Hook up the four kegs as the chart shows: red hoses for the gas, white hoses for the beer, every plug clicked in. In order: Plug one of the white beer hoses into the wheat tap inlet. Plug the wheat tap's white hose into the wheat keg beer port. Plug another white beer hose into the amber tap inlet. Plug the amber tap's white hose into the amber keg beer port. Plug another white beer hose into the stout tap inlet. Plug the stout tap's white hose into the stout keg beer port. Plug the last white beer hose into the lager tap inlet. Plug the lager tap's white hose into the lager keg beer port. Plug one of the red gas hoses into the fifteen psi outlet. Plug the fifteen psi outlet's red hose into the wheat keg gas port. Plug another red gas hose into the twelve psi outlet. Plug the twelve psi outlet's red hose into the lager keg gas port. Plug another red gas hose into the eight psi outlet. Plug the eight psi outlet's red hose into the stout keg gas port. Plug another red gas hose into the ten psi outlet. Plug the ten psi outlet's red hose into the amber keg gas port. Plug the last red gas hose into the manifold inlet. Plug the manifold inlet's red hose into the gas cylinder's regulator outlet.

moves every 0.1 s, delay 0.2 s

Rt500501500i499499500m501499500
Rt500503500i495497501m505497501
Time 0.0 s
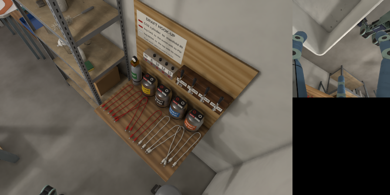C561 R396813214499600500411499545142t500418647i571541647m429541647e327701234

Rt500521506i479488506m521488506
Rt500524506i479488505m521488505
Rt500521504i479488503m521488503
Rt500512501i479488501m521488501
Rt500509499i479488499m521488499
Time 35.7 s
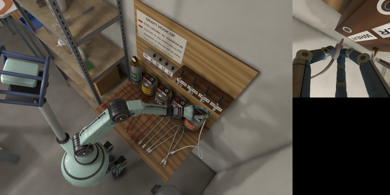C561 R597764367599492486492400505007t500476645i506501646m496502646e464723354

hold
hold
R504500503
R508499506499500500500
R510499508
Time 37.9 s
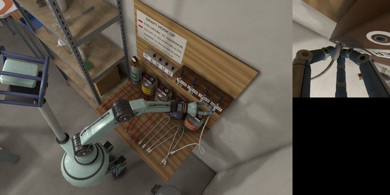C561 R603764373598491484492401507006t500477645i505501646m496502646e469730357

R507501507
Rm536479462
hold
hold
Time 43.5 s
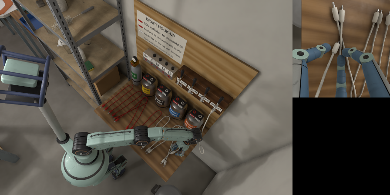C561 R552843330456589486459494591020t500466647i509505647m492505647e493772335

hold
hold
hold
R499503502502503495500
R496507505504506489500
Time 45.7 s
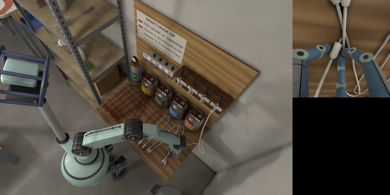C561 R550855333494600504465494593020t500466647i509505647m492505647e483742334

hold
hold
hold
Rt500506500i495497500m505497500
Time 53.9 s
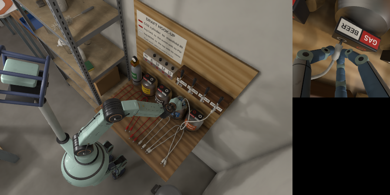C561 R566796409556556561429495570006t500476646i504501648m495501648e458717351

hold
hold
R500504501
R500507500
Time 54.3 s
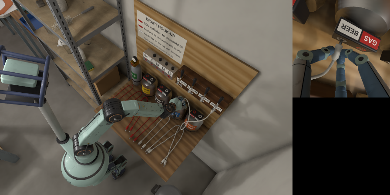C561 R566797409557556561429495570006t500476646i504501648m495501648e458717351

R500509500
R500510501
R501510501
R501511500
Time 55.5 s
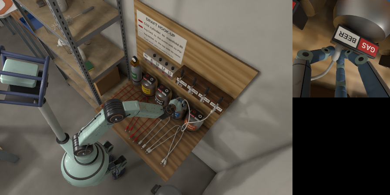C561 R566800409557555561429495570006t500477645i503502647m494501649e459718351

R501508501t500484499m496505500
Rt500482499i506505501m499505499
Rt500497500i512506502
Rt500506501i513504503m503500498
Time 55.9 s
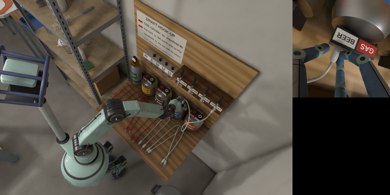C561 R565801409557555561429495570019t500462645i501502644m488504649e460718352

Rt500509501i517503504
Ri522503508
Rt500503500i524502508
Ri525501508
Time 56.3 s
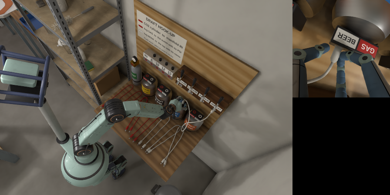C561 R566801409556555561429495570017t500466645i502503642m489505648e460718351

Ri526501507
Ri526501507
hold
R499505498i525502507
R493499491i525503507
R485492482i524504507
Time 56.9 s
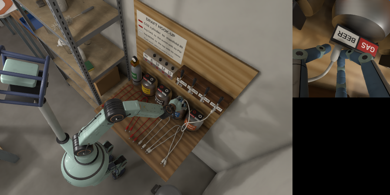C561 R566800409556555561429494570016t500468645i504502644m490505647e460718351

R476482473i522506506
R470474468i510508504
R467469464i490503499
R465470462t500499501i483498496
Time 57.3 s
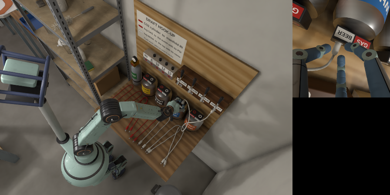C561 R560796402557556561429494571030t500468645i525505651m491505647e453712348

R462476459i485496495
R461483457t500499501i491497497
R463491456499502499500i495498498
R466499455499504497500
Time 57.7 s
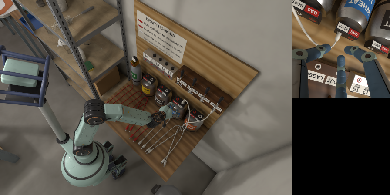C561 R545784386557555561429495571023t500467646i513507649m491505647e436701341

R478510458498509494500
R491520462496514493500
R499526466494516494500
R501527468493517495500
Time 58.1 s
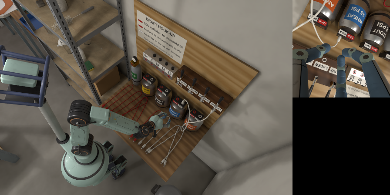C561 R531783367564552556434499576020t500466647i509505647m491505647e423697338

R502526470492517497500
R502526472491517499500
R504528473489516503500
R505531473487515507500
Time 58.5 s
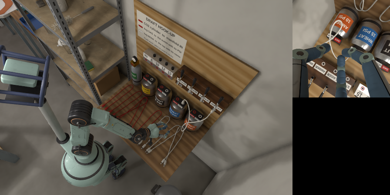C561 R532794353579551534455511588020t500466647i508505647m491505647e424697338

R506533475485511514500
R506535477484508520500
R504530483487503522500
R503524487490499520500
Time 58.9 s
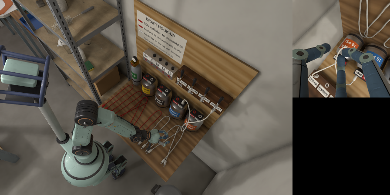C561 R534807340577563508471525592020t500466647i508505647m491505647e431699339

R502519486491497519500
R502521485491495522500
R502523485490494527500
R502523484490493528500
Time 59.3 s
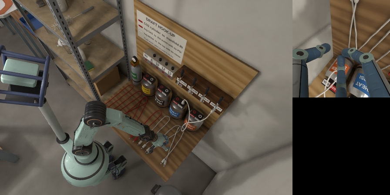C561 R534819334555583495463530588020t500466647i508505647m491505647e440703339

R502521483489492528500
R501519483489492528500
R500518484489492529500
R500516484489493529500
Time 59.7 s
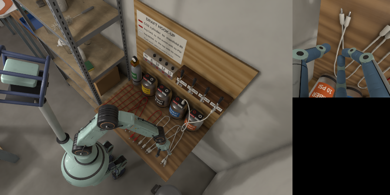C561 R534829327519597485442523578020t500466647i508505647m491505647e455712338

R500516483489493529500
R500518485491494526500
R500521488493496523500
R500524493495497515500
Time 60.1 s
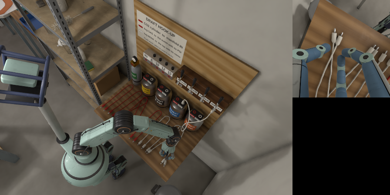C561 R533836319480593470427506568020t500466647i508505647m491505647e473729338

R500526497498498507500
R499518499
hold
hold
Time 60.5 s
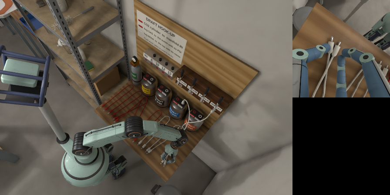C561 R533845315461584462424494565020t500466647i508505647m491505647e484745338

hold
R498507514509501491500
R496513525517502484500
R496514518513502489500
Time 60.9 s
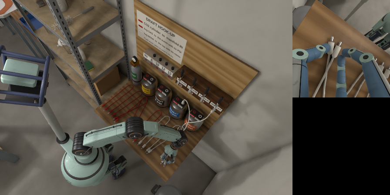C561 R533848316462585464424494565020t500466647i508505647m491505647e485746338

R498514506505501496500
R500514501
R500510500
R500506500
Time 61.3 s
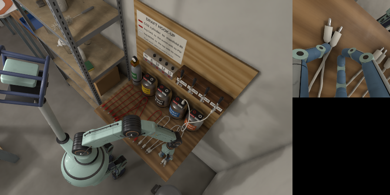C561 R532854322473594477425494565020t500466647i508505647m491505647e481739338

R500505500
hold
hold
hold
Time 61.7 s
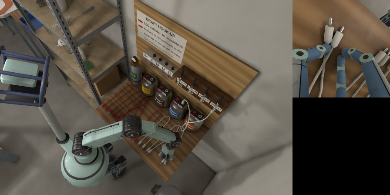C561 R532856322474594477425495566019t500467646i508505647m491505647e482741338

R498503502
R496503503
R494503505
R492503507
R491503508
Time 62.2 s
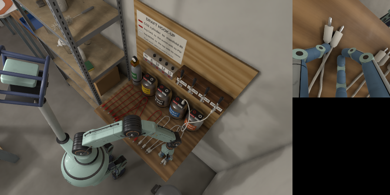C561 R531856323474594477425495566020t500466646i508505647m491505647e481740338

R490504508
R491504506
R493502505
R496497503
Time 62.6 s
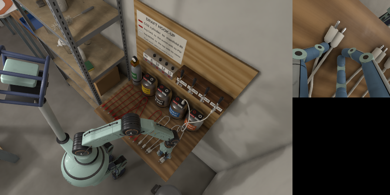C561 R528856326475594477425496565022t500463647i508505647m491505647e480738340

R498491500501500502500
R498490495497500505500
R498492491491499508500
R497495490489499510500
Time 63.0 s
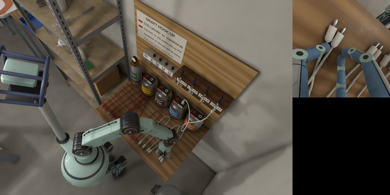C561 R526853326473593477425494565020t500466647i508505647m491505647e479737341

R498495490489499510500
R498497493493500506500
R499499497
hold
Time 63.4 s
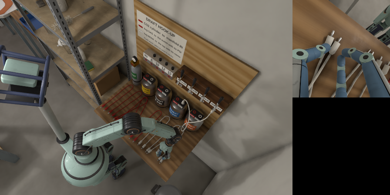C561 R525850322462585464424494565020t500466647i508505647m491505647e482742342

hold
R500506502500505501500
R500512503500509501500
R501513501500507500500
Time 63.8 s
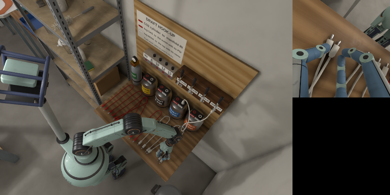C561 R525850321461584462425494566020t500466647i508505647m491505647e482742342

R500511500
R499509500
R499510501t500501500
R499510501t500501501
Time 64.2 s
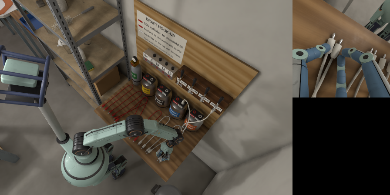C561 R525854322457584466431495572020t500466646i508505647m491505647e485747341

Rt500502502
hold
Rt500505502
Rt500507501
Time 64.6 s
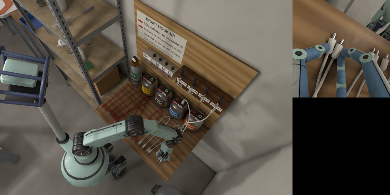C561 R526855322458584464431496572021t500465646i508505647m491505647e485747341

Rt500508500
Rt500509499
Rt500508498
Rt500508497
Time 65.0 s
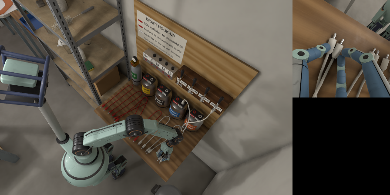C561 R526855322459584464431497572020t500466648i508505647m491505647e485747342

Rt500507497
Rt500504497
Rt500503499m500498499
Rt500501501
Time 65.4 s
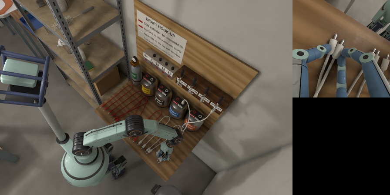C561 R526855322459584464431497572019t500468645i508505647m492506647e485747342

Rt500500503m498496499
Rt500500504m498495499
Rt500500505m498494500
R497507501t500501504
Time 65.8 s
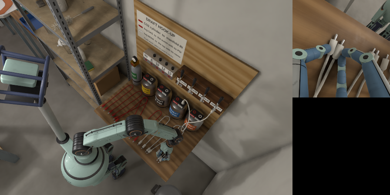C561 R525855322458584465431496572019t500468645i508505647m492506646e485747342

R495507501t500506501m501496500
R495504502t500512497m503498500
R495504503t500513494m504499499
R495504502t500510494m504499498
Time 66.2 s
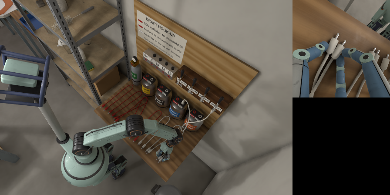C561 R525856323458584465431496572024t500461650i508505647m490503647e485747342

Rt500508494i500499500
Rt500509493m500494497
Rt500511494i499498499m498491498
Rt500512496i499497499m496488498
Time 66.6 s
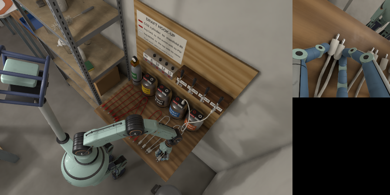C561 R524857323458584465431495572022t500465646i509506647m494508647e484747342

R500501501t500514499m495485498
Rt500495503i500499500m502495501
R500502500t500495502
R500503500m503496500
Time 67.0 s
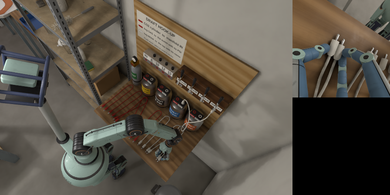C561 R524856323457584466431494572021t500465645i509506647m493507646e485747342

Rt500507499i492496496m506494496
Rt500517496i481490488m515488487
Rt500525492i473485479m524483478
R499503500t500526491i473485477m525483477
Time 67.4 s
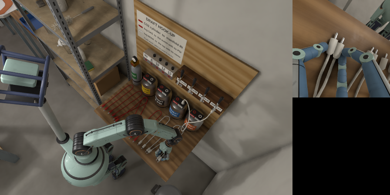C561 R524857323457584466431495572021t500461646i509504647m495506647e485747342

hold
hold
hold
hold
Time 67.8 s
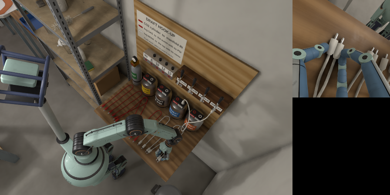C561 R524857323457584465431495572018t500463646i507504646m497505646e485747342

Ri474485478m524483478
Rm523483478
Ri475485478
Rm522483478
Ri476485478
Ri477485478m521483478
Rm520484478
Ri478485479
Rm519484479
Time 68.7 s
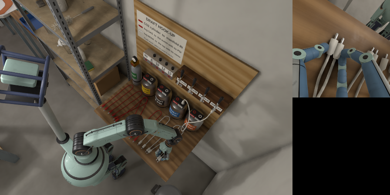C561 R524857323457584465431495572018t500463646i507504645m497505645e485747342

Ri479485480m518484481
hold
Ri480485481m517484482
Rm516484482
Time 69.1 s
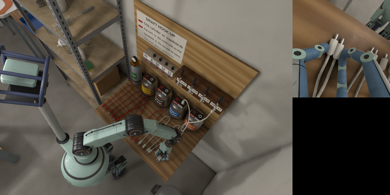C561 R524856323457584465431495572018t500464646i507504644m497504643e485747342

Ri481485481
Rm515485483
Rm514485483
Ri481485482
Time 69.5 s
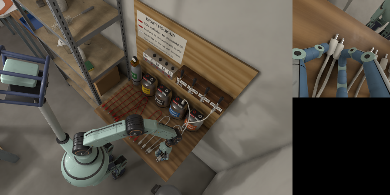C561 R524857323457584465431495572018t500463646i508504643m497504642e485747342

hold
hold
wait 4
Rt500501501i500496497m492499503
Ri509502500m491500504
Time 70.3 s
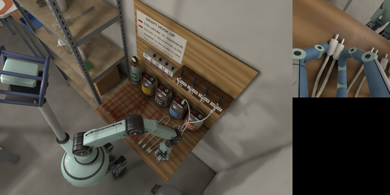C561 R524857323457584465431495572018t500463646i508504643m497504641e485747342

Ri509503500m493498503
Rm497494501
Rt500501500i500501501m501491500
Ri496499501m501490500
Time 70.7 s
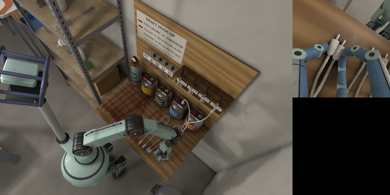C561 R524856323458584465431495572026t500462647i515506642m493506644e485747342

Ri495498500m501490499
Rt500502501m500490500
Rt500502501m498491501
Ri498500500m495492502
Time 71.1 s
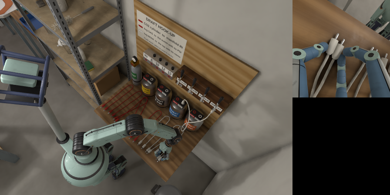C561 R524856324457584465431495572024t500461647i512505643m494504645e484747342

Rt500502500m493493501
Rt500501500m490494501
Ri499500500m490495500
Rm489496500
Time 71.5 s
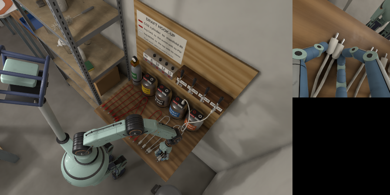C561 R524856324458584465431495572023t500461648i510505643m493504647e484747342

Rt500501501m489496500
Rm490497501
R501500499m492498502
R502494497501501501500m494499503
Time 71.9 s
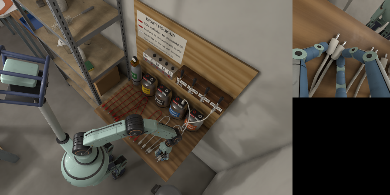C561 R524856324458584465431495572025t500461648i510505643m490504645e484747342

R504488497m501498502
R504484497500502500500m508500500
R502488498m508501499
R501495499i499500502m504502499
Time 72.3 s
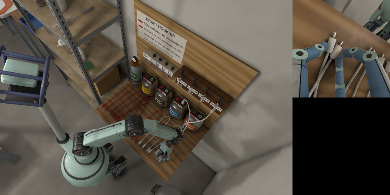C561 R525853323457584466432494573026t500461649i510505643m486503648e484746341

R501499500i498499502
Rm499501500
Ri499500502
R499504502500503500500
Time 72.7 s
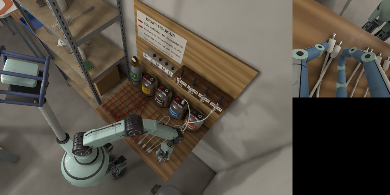C561 R525850322456584467433494574022t500462649i509505645m492505647e484745341

R497509505500507500500
R497512504500506500500
R499511502
R500510500
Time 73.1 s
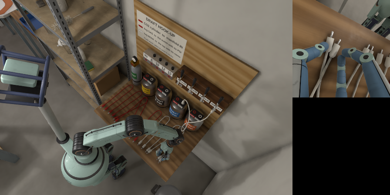C561 R524853324454584469437494578023t500462649i508505647m491505647e484746341

R499510501
R499508501501500501500
R500503500m500499499
Rm499498499
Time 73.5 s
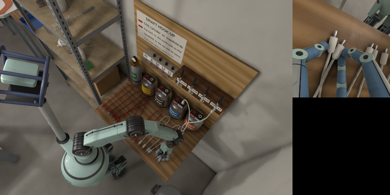C561 R524856324454583469438495578024t500461649i508505647m492506647e485749341

Rm499497499
Rt500501501m499496500
hold
Rm500497500
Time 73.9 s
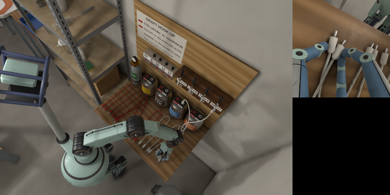C561 R524856324454583469438495579024t500461648i508505647m491505646e486749341

Rm501497500
Rm502497500
R499504501m502498499
R498504502
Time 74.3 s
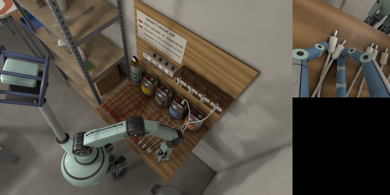C561 R524856324454583469438495578023t500461649i508505647m491504647e486749341

R498505503m501499498
R498505503t500502500m500500498
R498505503m498502499
Rt500503500m497503500
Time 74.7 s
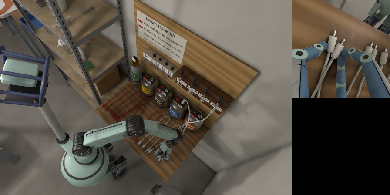C561 R524856324455583469438496579024t500458649i508505647m493504646e485749341

Rt500503500m498502501
Rt500503500m500500501
Rt500502500m501499501
R497505502
